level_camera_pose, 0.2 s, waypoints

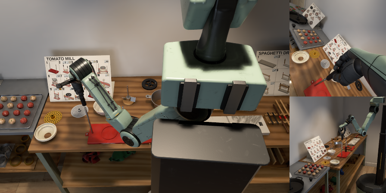R -326 796 807, 0 100 0, -44 0 90, 11, tips 19 42 149, 31 72 150, 8 72 149, -14 51 68. Base. Camera 1948, -1 72 70, 100 2 0
R419699452500600500456500590011t500500500i500500500m500500500r500500500 B500500500

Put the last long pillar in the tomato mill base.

R418703452500600500456500590000t500512496i499493498m500495498
